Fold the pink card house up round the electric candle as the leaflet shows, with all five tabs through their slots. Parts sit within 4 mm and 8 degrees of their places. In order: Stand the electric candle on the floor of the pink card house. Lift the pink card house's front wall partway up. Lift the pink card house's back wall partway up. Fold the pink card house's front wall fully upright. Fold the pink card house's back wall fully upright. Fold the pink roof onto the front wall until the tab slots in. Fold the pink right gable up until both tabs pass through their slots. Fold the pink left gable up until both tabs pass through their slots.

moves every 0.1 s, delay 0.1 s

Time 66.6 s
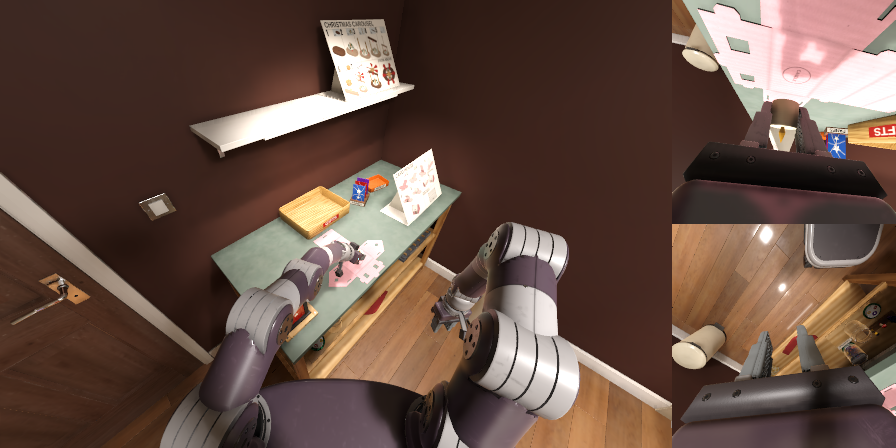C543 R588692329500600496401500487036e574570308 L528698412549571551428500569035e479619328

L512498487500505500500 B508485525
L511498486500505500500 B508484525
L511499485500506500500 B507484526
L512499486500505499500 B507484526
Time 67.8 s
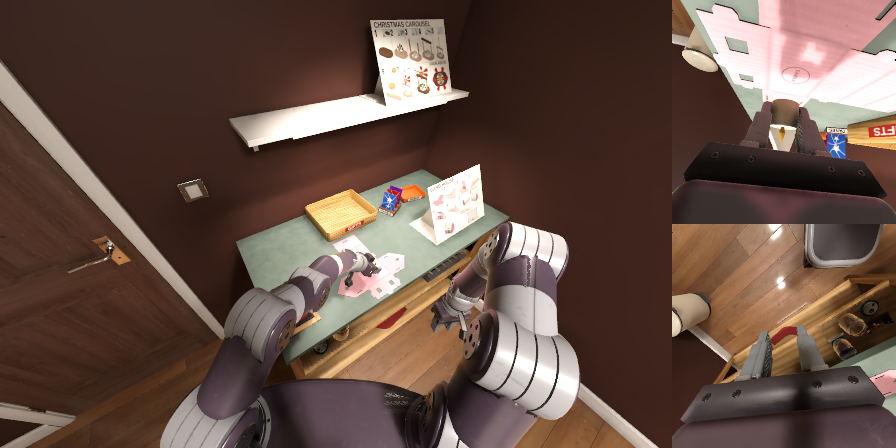C543 R588692329500600496401500487036e574570308 L544697395559571539445500583035e483618321

Re501500501 L508499486500505500500e504496498 B507485524
L508499486500505500500 B507485523
L507499485500505500500 B507485523
L507498485500505500500 B507486523
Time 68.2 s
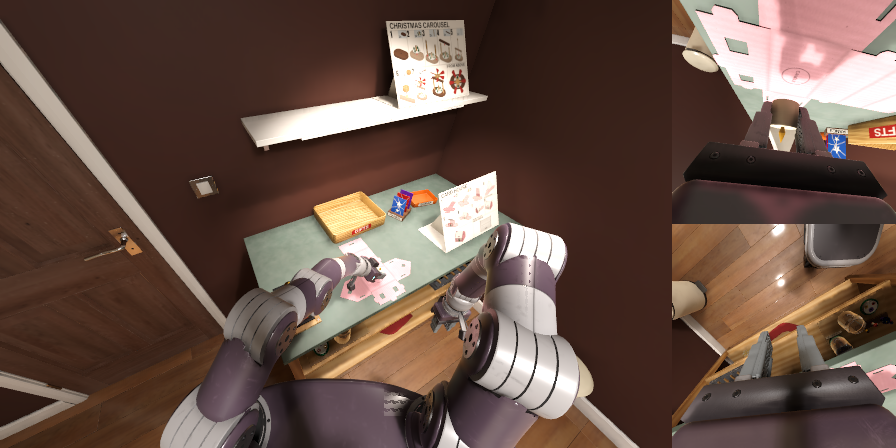C543 R588693329500600496401500487036e574571308 L547698389561571535451499587035e484617319

L506499485500505499500 B507486522
L506498485500504499500 B507486521
L506499486500504500500 B506486521
L506499486500504500500 B506487521
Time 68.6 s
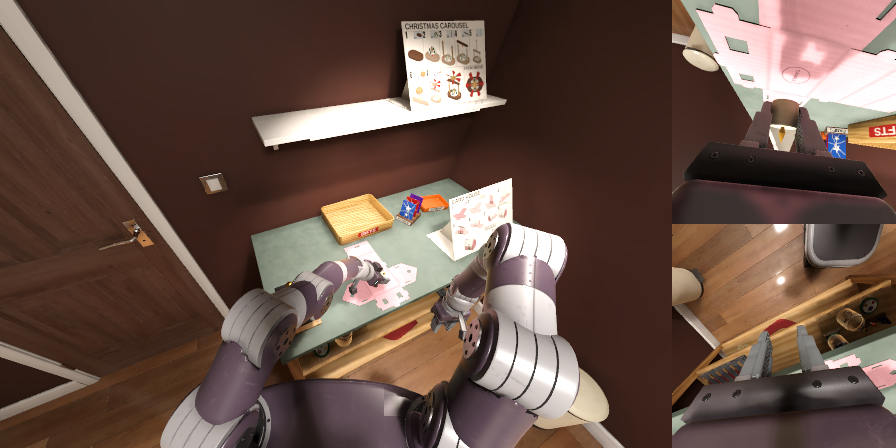C543 R588693329500600496401500487036e574571308 L551698383564571531457500590035e485617316

L505499485500504500500 B506487521
L505498486500504500500 B506488520
L505499487500504500500 B506488519
L504499487500504500500 B506488519
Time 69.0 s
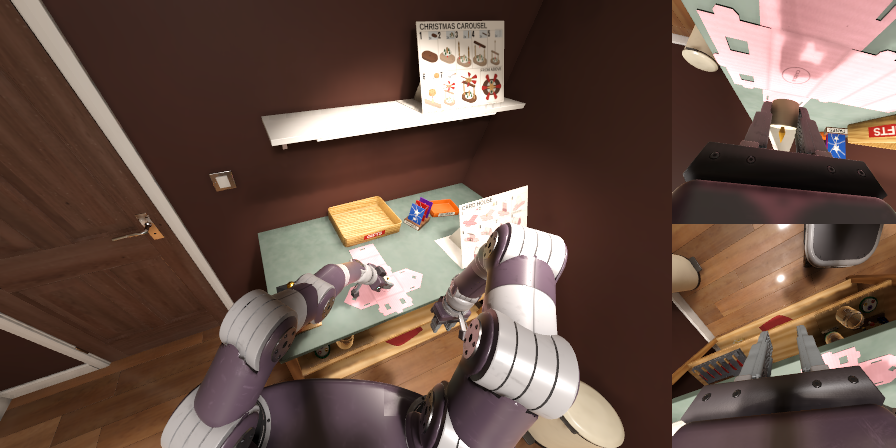C543 R588693329500600496401500487036e574571308 L553698377565571527462499593035e486616314

L503499487500504500500 B506488519
L504498487500504499500 B505489518
L503499487500504500500 B505489517
L503499488500504500500 B505490516
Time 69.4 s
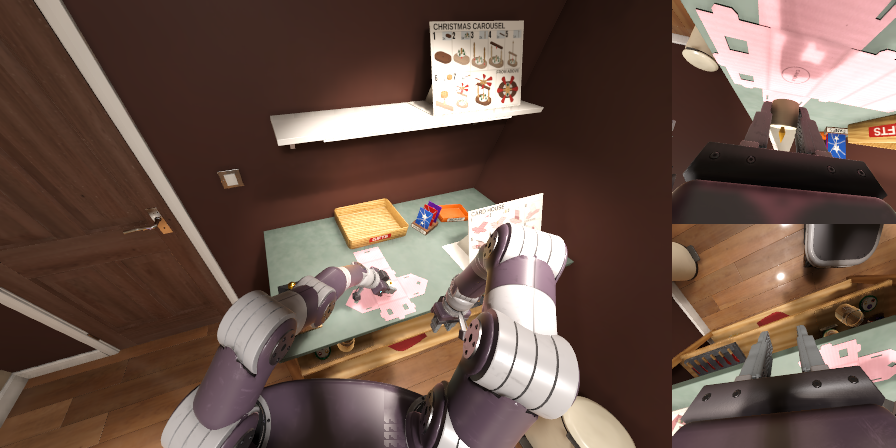C543 R588693329500600496401500487036e574571308 L555698372567571523468499595035e486616312

L503499488500503500500 B505490516
L503499489500503500500 B505490515
L502499490500503500500 B504491515
L502499490500503500500 B504491514
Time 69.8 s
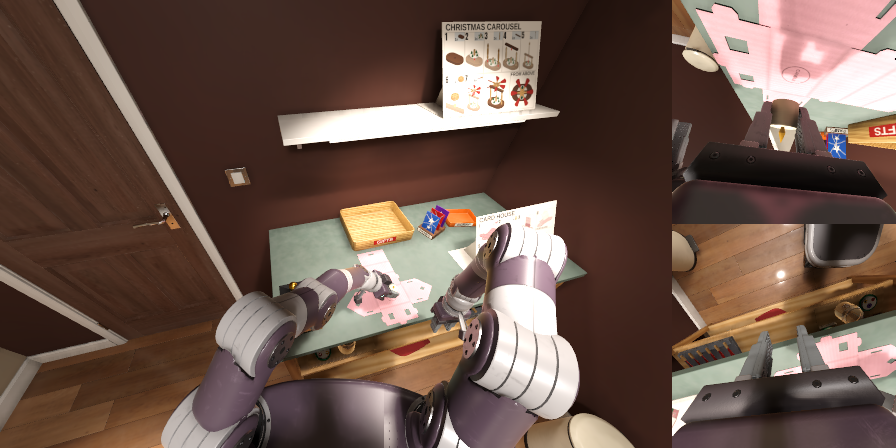C543 R588693329500600496401500487036e574571308 L557698368568571520472499596035e486615310

L501498490500503499500 B504492513
L501498490 B504492512
L501499491500502500500 B504492512
L501499492500503500500 B503493511
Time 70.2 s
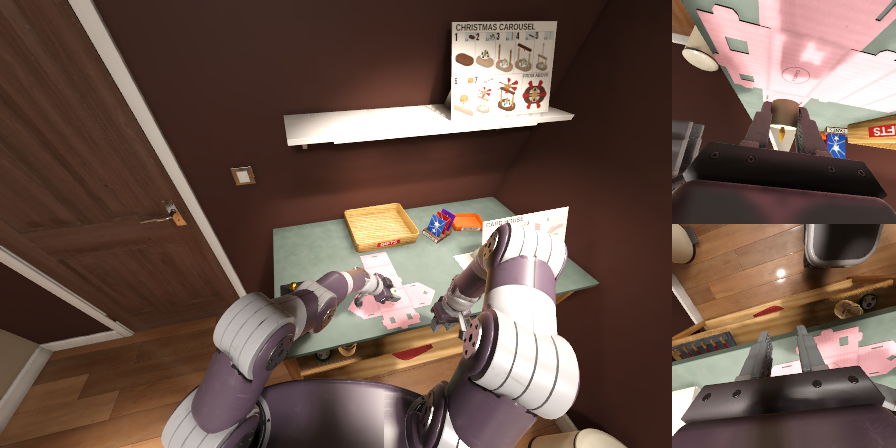C543 R588693329500600496401500487036e574571308 L558698364569571518476499597035e487615309

L502499492 B503494510
L501499492500502500500 B503494510
L500498493500502500500 B503494509
L500499494500502500500 B502495508
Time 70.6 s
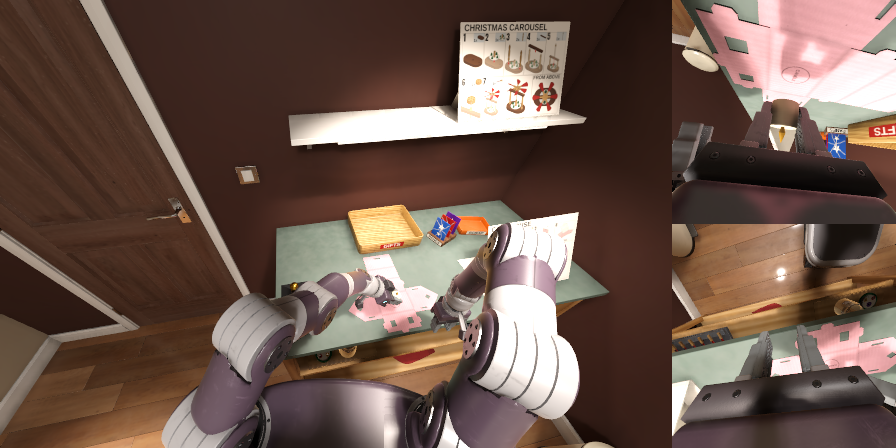C543 R588693329500600496401500487036e574571308 L559698361569571515479500598035e487614308

L500499494 B502495507
L500499494500501500500 B502496507
L500499495 B502497506
L499499496500501500500 B501497505
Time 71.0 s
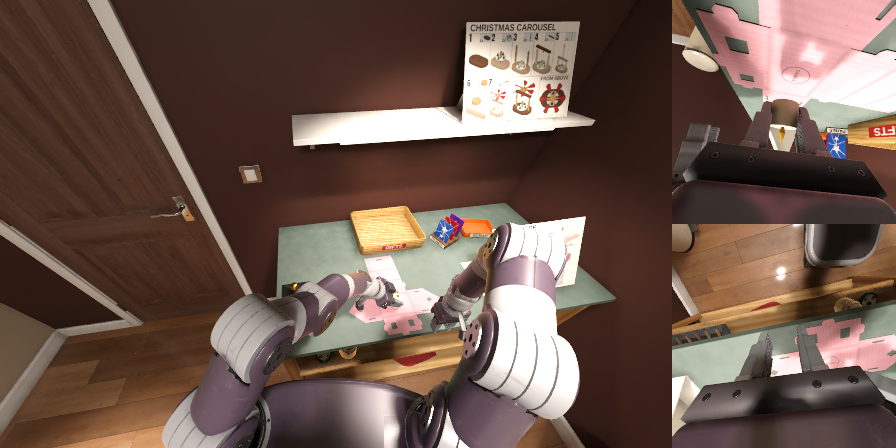C543 R588693329500600496401500487036e574571308 L559698359569571514481500598035e487614307

L499498497 B501497504
L500498497500501500500 B501498503
L500499497 B501498502
hold
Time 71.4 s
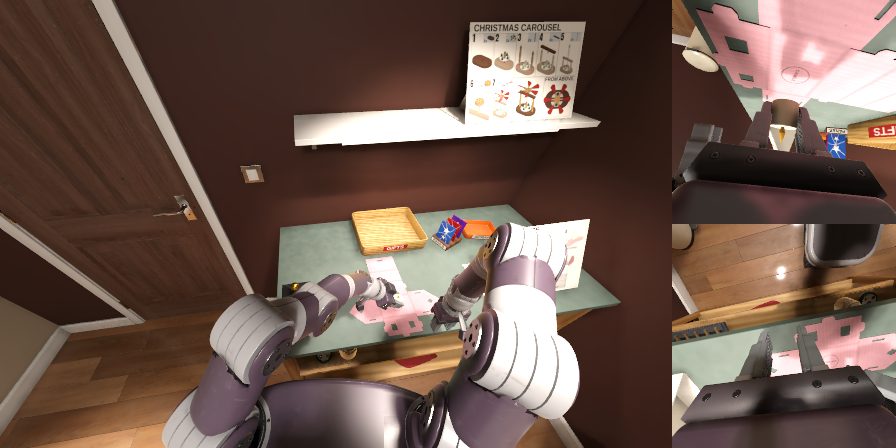C543 R588693329500600496401500487036e574571308 L559698358569571513482500598035e487614307

B500500501
hold
hold
hold
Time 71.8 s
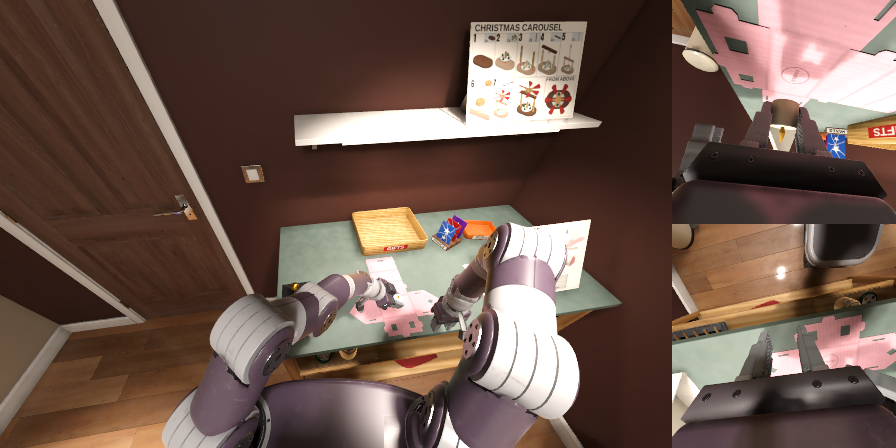C543 R588693329500600496401500487036e574571308 L559698358569571513482500598035e487614307

hold
L502509502
L505518505e507515510
Re500501500 L505522506500499499500e508519509
